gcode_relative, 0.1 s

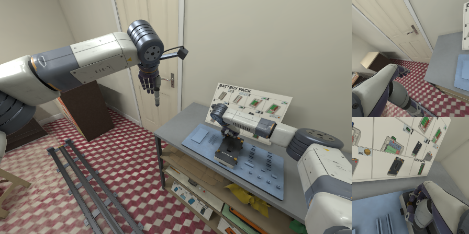R 566 -445 41, 2 0 -100, -10 -100 0, 3, tips 15 34 106, 18 57 108, 6 45 63, -10 43 56, -22 42 50. L 588 -39 342, 0 0 -100, -100 0 0, 96, tips 15 12 123, 21 -106 124, 4 -106 125, -13 -107 122, -28 -104 102. Base. Camera 134 -19 557, 79 -18 -58, -23 -97 0

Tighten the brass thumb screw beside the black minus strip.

T1 G91 G1 X0.0 Y0.0 Z0.0 A0.0 B-0.1 C-4.3 S0.2
